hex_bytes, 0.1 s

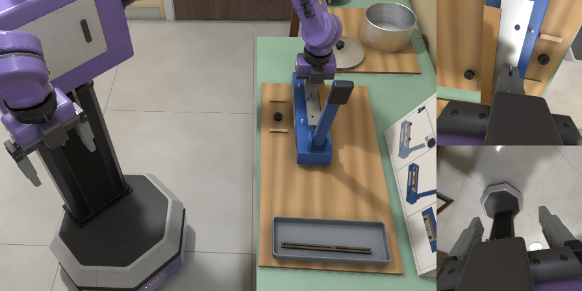R -280 586 449, 0 100 0, -74 0 -67, 94. L 226 851 861, 0 100 0, -100 0 5, 3. Base. Camera 957, -2 78 63, 100 3 0

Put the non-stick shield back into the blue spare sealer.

8008008008008008000007F7825802800800800FFF800800800
